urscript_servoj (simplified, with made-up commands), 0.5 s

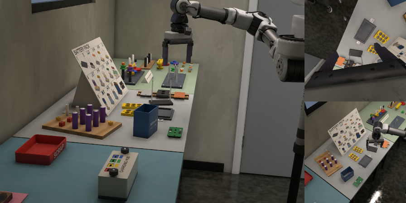R joints 85 106 -76 102 -70 99 -105, 645 -245 225, 0 1 -100, 82 58 0, 110. Torso joints 588. Base. Camera 729 1499 548, 1 -96 -28, -100 -2 4
servoj([1.4868, 1.8566, -1.3304, 1.7813, -1.2287, 1.7364, -1.8295])
rq_move(0)
set_torso([0.588])
set_base([0.000, 0.000, 0.0000])

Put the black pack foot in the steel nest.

servoj([1.3592, 1.8099, -1.4835, 1.3820, -1.3483, 1.6934, -1.7815])
